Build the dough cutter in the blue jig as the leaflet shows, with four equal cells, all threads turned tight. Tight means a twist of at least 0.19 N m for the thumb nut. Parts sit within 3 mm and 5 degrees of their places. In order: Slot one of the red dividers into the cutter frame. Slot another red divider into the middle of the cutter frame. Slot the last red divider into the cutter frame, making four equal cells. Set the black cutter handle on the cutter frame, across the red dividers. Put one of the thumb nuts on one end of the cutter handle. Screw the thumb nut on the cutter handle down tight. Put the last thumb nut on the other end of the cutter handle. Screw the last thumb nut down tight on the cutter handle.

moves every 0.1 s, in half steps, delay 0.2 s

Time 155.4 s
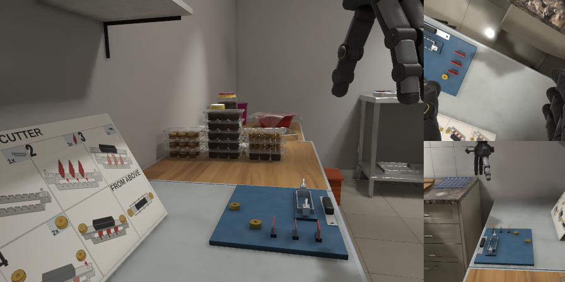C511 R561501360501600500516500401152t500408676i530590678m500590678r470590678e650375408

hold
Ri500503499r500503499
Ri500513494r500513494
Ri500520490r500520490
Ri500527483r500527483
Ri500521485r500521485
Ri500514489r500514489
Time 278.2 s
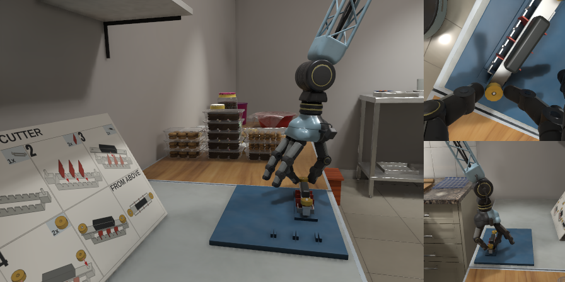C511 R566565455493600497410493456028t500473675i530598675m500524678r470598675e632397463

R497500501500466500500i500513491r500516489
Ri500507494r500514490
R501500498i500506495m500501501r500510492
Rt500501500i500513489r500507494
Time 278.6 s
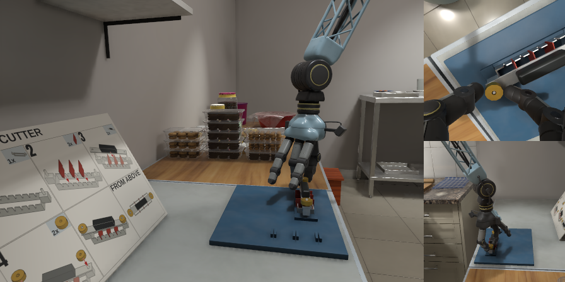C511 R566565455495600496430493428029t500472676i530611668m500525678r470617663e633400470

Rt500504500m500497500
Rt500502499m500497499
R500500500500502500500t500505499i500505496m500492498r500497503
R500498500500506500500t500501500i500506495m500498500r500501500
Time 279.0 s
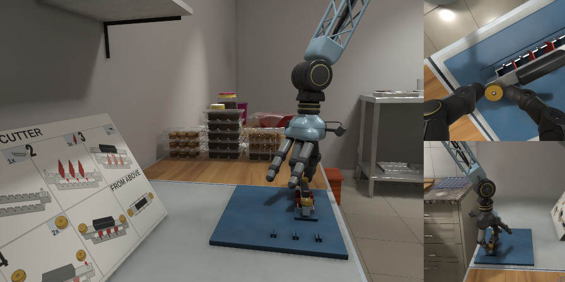C511 R566565455495600495430493429026t500474676i530619662m500523678r470624657e633400470

R500498500500512500500t500503499i500504496m500497499r500500501
R500500500500518500500t500506498i500499500m500493498r500497502
R500500500500540500500t500508497i500494505m500489496r500492506
R500500500499574502500t500507498i500493506r500492506
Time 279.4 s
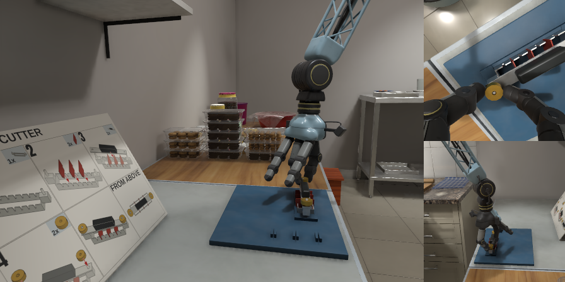C511 R566565455495600496424493435023t500476675i530620661m500522678r470622659e633399469

R500498500499598502500t500507498i500494504r500492506
R500498500500606500500i500495503r500492505
R500500500500608500500i500495503r500492505
R501498498500612500500i500492505r500492505
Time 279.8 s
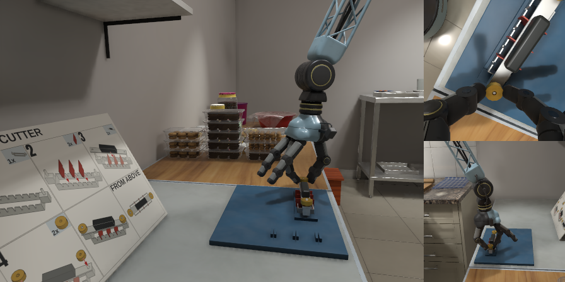C511 R566565455493600499400493495021t500476675i530610668m500521677r470612666e629396455

R501498498500614500500i500492505r500492505
R500500500502612501500r500492505
R500500500502606501500i500496502r500492504e481504427
R500498500500570500500r500492504
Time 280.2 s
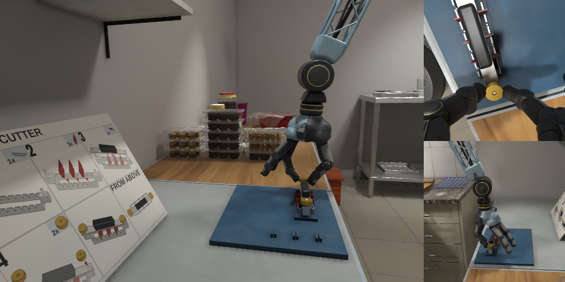C511 R566565455495600504423494563021t500476675i530603673m500521677r470604671e626395442

R500498500500528500500
Ri500497501
hold
hold
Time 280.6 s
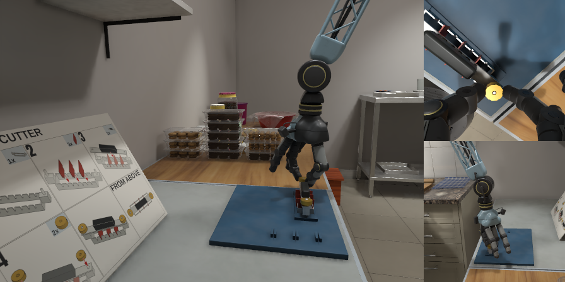C511 R567565455497600506456493590021t500476675i530600674m500521677r470596676e623395432

Ri500497501
R500500500500494500500t500504499i500498501m500494498
R500500500500482500500t500501500i500501500m500499500
R500500500500456500500t500499500m500501500
R502498501501422498500
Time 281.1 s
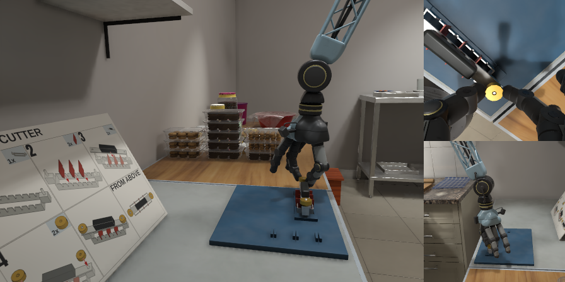C511 R566565455497600506453493588022t500476675i530596676m500521677r470595676e624395433

R501500503501396498500t500499500m500501500
R499500502500388500500t500499500
R500500500500388500500t500499500m500501500
R502500501500388500500
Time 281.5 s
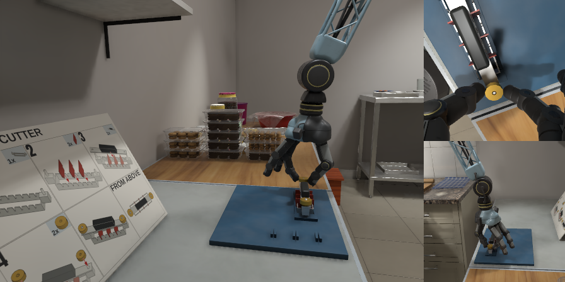C511 R566565455494600504411493544025t500474676i530598675m500523678r470595676e627395446

R500500500498390499500
R499500502498394499500
R499500502498398499500
R500500500500428500500e517520564
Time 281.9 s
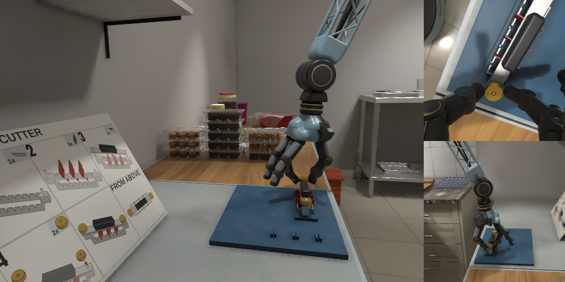C511 R566565455494600498407493464027t500473676i530598675m500524678r470595676e632397463

R499500502500470500500
Rt500500499
hold
Rt500499500i500514491r500516491
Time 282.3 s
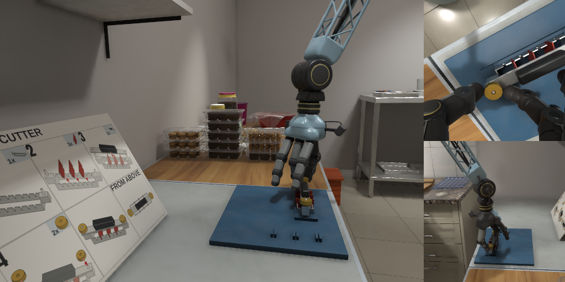C511 R566564455495600495430493429027t500473676i530598675m500524678r470595676e634400471

Ri500527481r500530481
R501500498t500502500i500522485m500496499r500525484
R503500499500504500500t500505499i500507496m500491498r500507495
R502500501500506500500t500508498i500492506m500489497r500495504
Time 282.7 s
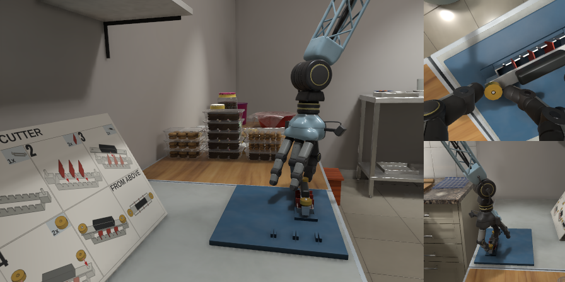C511 R566565455495600495430493429028t500472675i530611668m500524678r470611668e634400471

R500500500500510500500i500492506r500492506
R500500500500518500500t500507498i500492506m500490497r500492506
R500498500500546500500i500492505r500492506
R500500500499578502500i500492505r500492505
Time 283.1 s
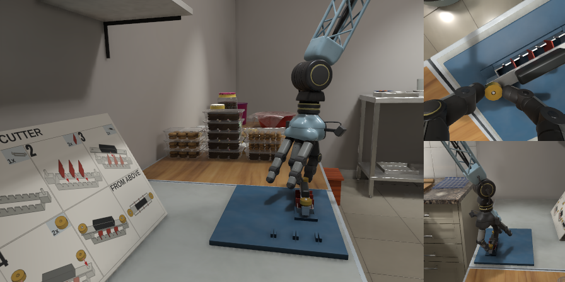C511 R566565455495600495426493433022t500475675i530614666m500520677r470615665e633399470

R501500498499598502500i500492505m500490497r500494504
R501498498500606500500t500507498i500492505r500496502
R501500498500610500500i500493504r500495503
R501500498500612500500
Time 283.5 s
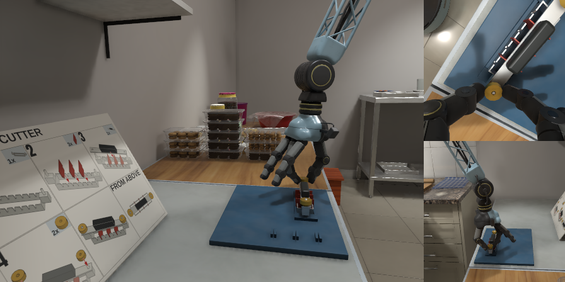C511 R566565455493600498403493477022t500475675i530605671m500520677r470607671e631397460

R500498500500612500500r500496502
R500500500500614500500
R499500497500606500500
R499500497503566499500i500498500m500489496r500497501
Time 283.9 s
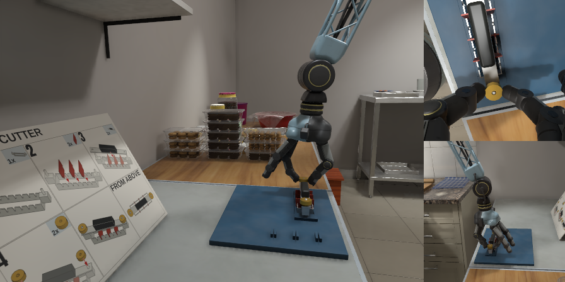C511 R566565455494600503417493556022t500475675i530599675m500520677r470602674e626395443

R500500500
R500500500500502500500i500498501r500497501
Ri500498501r500496501
hold
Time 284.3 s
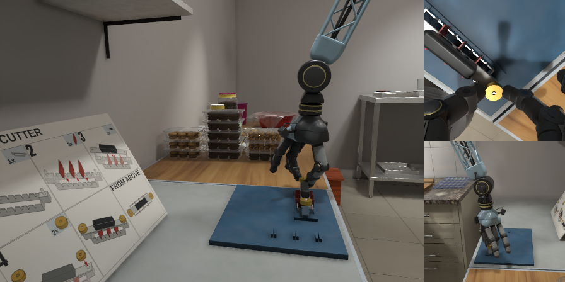C511 R566565455497600506456493589021t500476675i530597675m500520677r470598675e623396431

hold
R500498500500486500500t500505499m500492498
R500500500500468500500t500502499m500497499r500501500
R500500500500436500500t500499500i500501500m500501500
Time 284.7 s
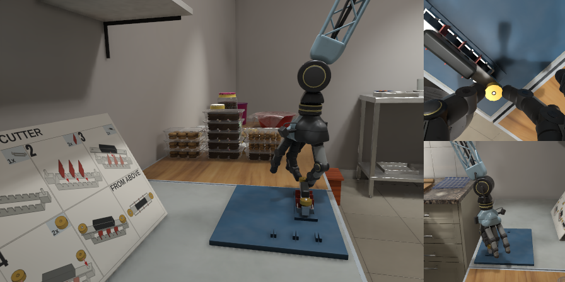C511 R566565455497600506454493589021t500476675i530595676m500520677r470594676e623395432

R502500501501404498500
R502500501501390498500t500499500
R500500500500390500500t500499500m500501500e524502588
R500500500500392500500
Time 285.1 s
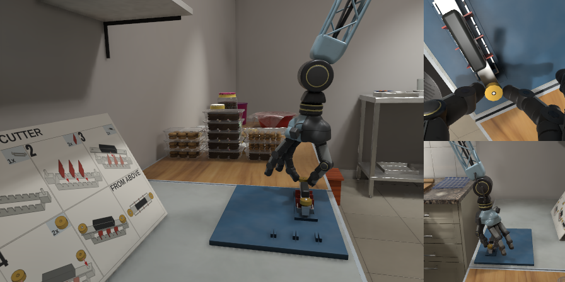C511 R566565455495600504421493561025t500474675i530596676m500522678r470595676e625395440

R501500503500392500500t500499500
R499500502498392499500i500501499r500502499
R499500502498396499500i500503498m500501500r500503498
R499500502498410499500
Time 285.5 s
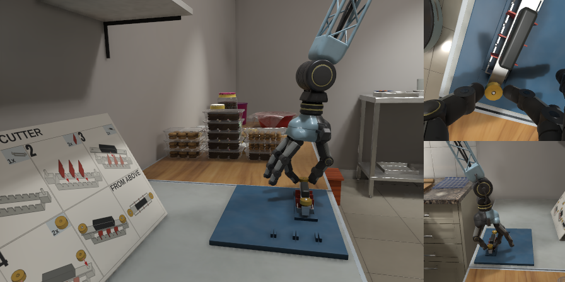C511 R566565455493600499404493473027t500473676i530596676m500523678r470595676e631397461

R500500500500448500500i500511494m500501500r500511494
Ri500514492m500501500r500515492
R501500498i500513492m500501500r500514492
Ri500513491m500501500r500513491
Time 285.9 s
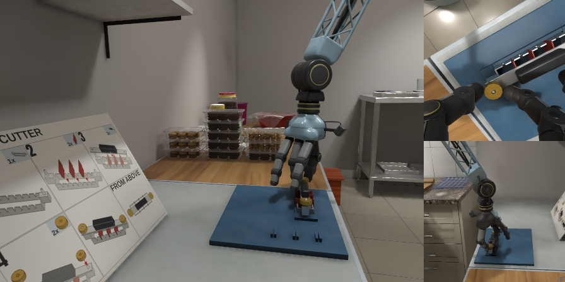C511 R566565455495600495431493428028t500473676i530603672m500524678r470603672e634400471

Rt500502500i500514489m500498500r500514489
Rt500500501m500499500
R500500500500502500500t500503499i500504497m500495498r500505497
R500500500500504500500t500506498i500495504m500491497r500496504
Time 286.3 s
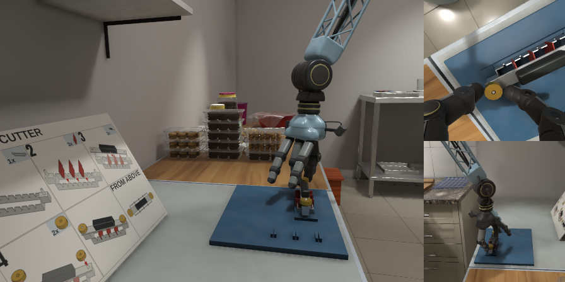C511 R566565455495600495430493429027t500473676i530620660m500524678r470620660e634400471

R500500500500508500500t500508498i500492506m500489497r500492506
R500500500500514500500t500507498i500492506r500492506
R500498500500530500500t500507498i500492506r500492506
R501500498500562500500t500507498i500492505m500490497r500492505
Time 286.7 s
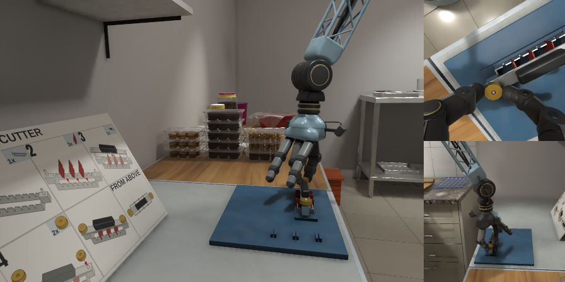C511 R566565455495600495428493431023t500474675i530618662m500521677r470619662e633400470

R501500498499590502500i500492505r500492505
R501498498499604502500i500492505r500492505
R501500498500608500500i500492505r500492505
R499500497500612500500i500492504r500492505
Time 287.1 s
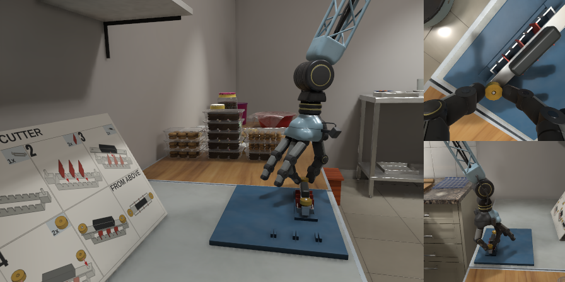C511 R566565455493600498403493476022t500475675i530608669m500520677r470608669e630396457

R499498497500614500500i500491504r500491504e479496419
R500500500500614500500
R500500500500614500500i500496502r500495502
R498498499502588501500
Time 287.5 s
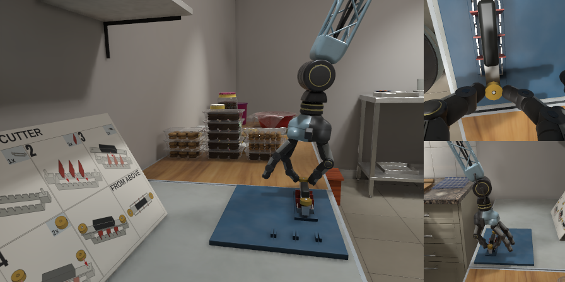C511 R567565456494600503417493556022t500475675i530597674m500521677r470598675e626395441

R498500499502542501500
hold
hold
R500500500501486498500t500505499m500492498
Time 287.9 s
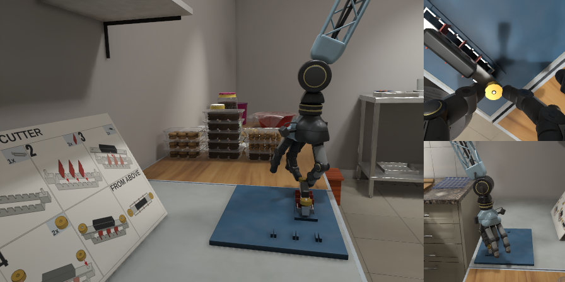C511 R567565456497600506456493589022t500475675i530595676m500520677r470595676e623395432

R500500500501468498500t500502499m500497499
R500500500500436500500t500499500m500500499
R500500500500404500500m500501500
R502500501500390500500t500499500
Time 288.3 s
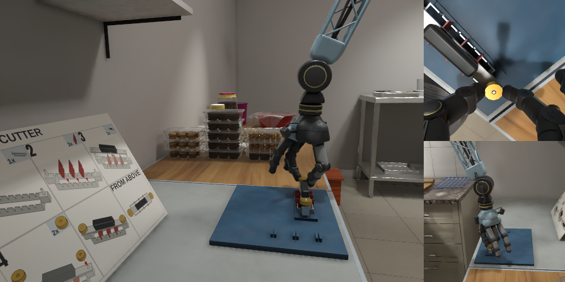C511 R566565455496600506441493581023t500475675i530595676m500521678r470594676e624395436

R502500501500390500500t500499500m500501500
R502498501498392499500t500499500i500502499m500501500r500502499
R500500500499392497500t500499500
R499500502500392500500t500500499e524518590
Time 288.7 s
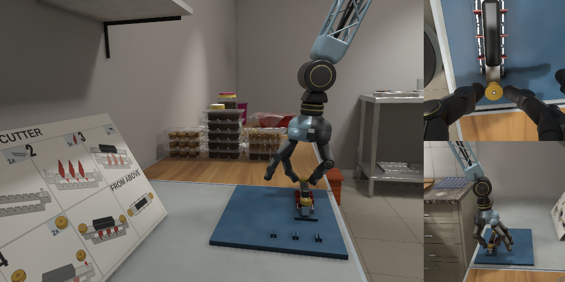C511 R566565455493600501401493514026t500473676i530595676m500523678r470594676e629395452

R500500500500394500500t500501500
R501498503498410499500t500500501i500512494m500501500r500512494
R499500502498450499500t500499500i500514493r500514492
R500500500500484500500i500512493m500501500r500513493
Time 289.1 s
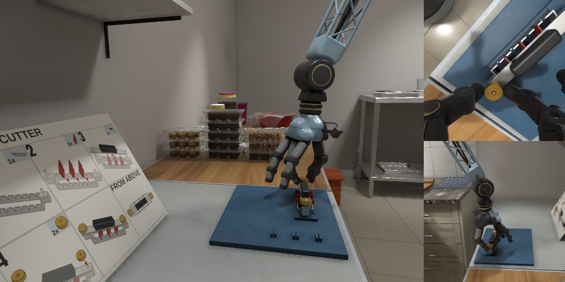C511 R566565455494600497416493446027t500473675i530596675m500523678r470596675e632398466

Rt500499500i500512492m500501500r500512492
Ri500512491r500511492
Rt500501500i500513490m500498500r500513490
R500500500500502500500t500504500m500496500r500509493
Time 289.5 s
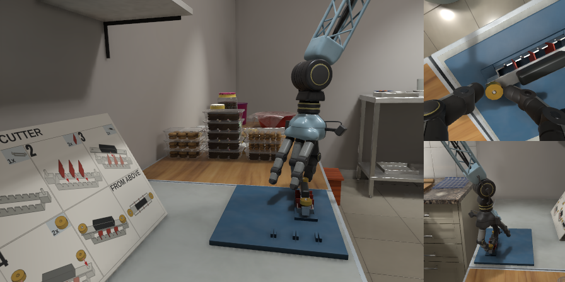C511 R566564455495600495431493428028t500473675i530612667m500524678r470612667e634400471

R499500497500504500500t500501500m500499500
R500500500500506500500t500504499i500498502m500494498r500498502
R500500500500508500500t500506498i500493506m500491497r500493506
R500500500500514500500t500507498m500490497
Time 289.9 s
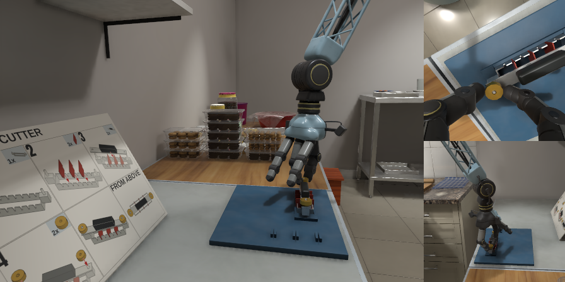C511 R566564455495600495429493430025t500474676i530624657m500523678r470624657e634400470

R500500500500528500500t500507498i500492506m500490497r500492506
R500500500499562502500i500492506r500492506
R500500500499592502500i500492506m500490497r500492506
R501498498500604500500i500492505r500492505
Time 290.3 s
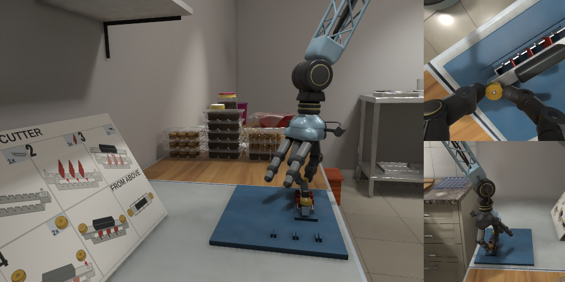C511 R566565455494600496418493443022t500476675i530616664m500521677r470616664e632398465

R500500500500606500500i500492505r500492505
R500500500500610500500i500492505r500494504
R501500498500612500500i500492504r500493504
R500500500500614500500e478498421
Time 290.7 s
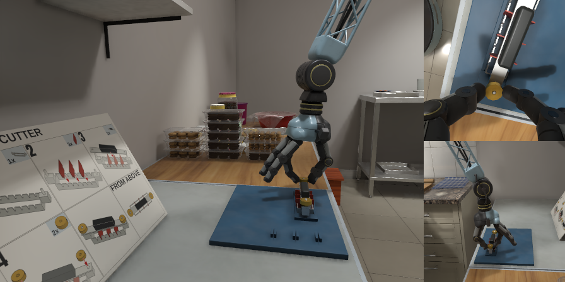C511 R566565455493600501402493517022t500476675i530606671m500521677r470606671e628395448

R500500500502614501500i500496502r500498501
R500500500502588501500i500495502r500498501
R499500497500542500500
R500500500
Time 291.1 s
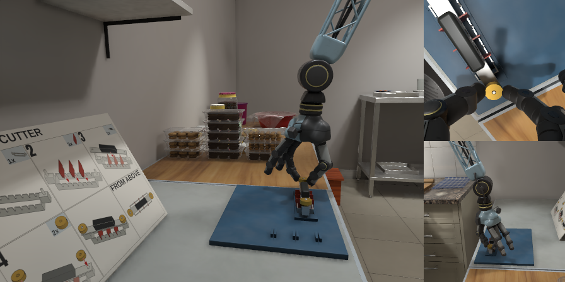C511 R566565455496600506447493584022t500476675i530599675m500521677r470601674e624395433

hold
hold
R500500500502486501500t500503499m500495498
R500500500501468498500t500499500m500499500
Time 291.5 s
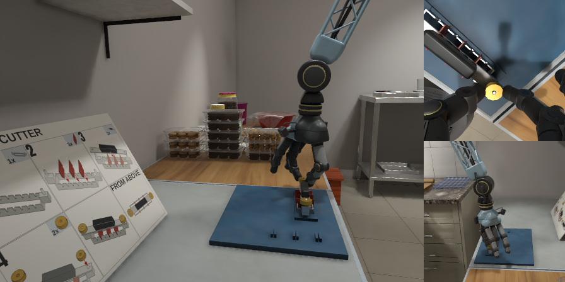C511 R566565455497600506456493589022t500476675i530595676m500521677r470599675e623395432

R500500500501434498500m500501500
R502500501500404500500t500499500
R502498501500392500500t500499500m500501500
R502498501500390500500t500499500e524502588
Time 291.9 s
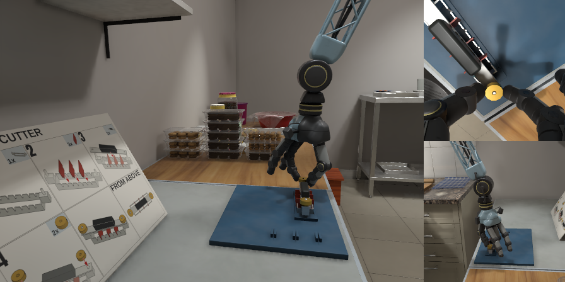C511 R566565455495600505427493568024t500475675i530595676m500522678r470599675e625395440

R500500500500392500500t500499500
R501500503498392499500
R500500500498392499500
R499500502500394500500i500510495m500501500r500508495
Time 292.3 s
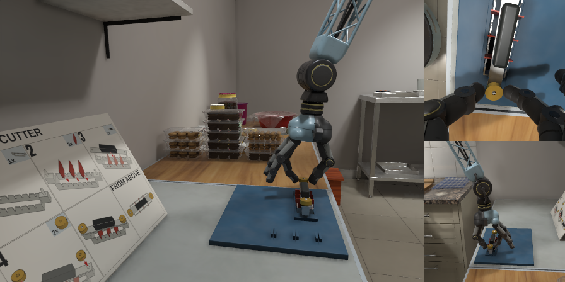C511 R566565455493600501400493503026t500474675i530595676m500523678r470599675e629395453

R499500502500410500500i500514493m500502500r500512493
R500500500500450500500i500513493
R500500500m500501500r500506496
hold
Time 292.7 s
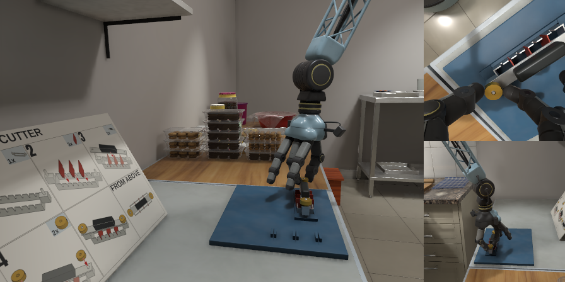C511 R566564455495600496426493434027t500473675i530603672m500524678r470606671e633399469

R500500500498500499500
hold
R500500500500500500500
Rt500501500i500515488m500498500r500513490
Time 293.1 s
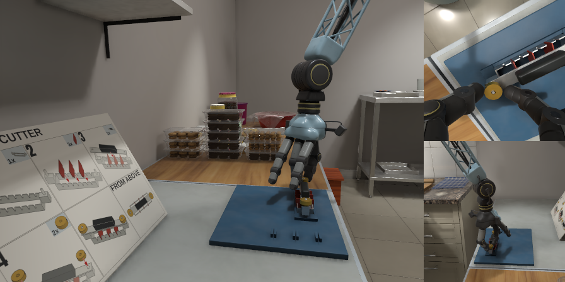C511 R566564455495600495430493429028t500473675i530609669m500525678r470611667e634400471

R501500498500502500500t500499500m500499500
R500500500500504500500t500502500i500510493m500495499r500508494
R500500500500504500500t500506499i500498502m500491498r500498501
R500500500500508500500t500507498i500492506m500489496r500492506
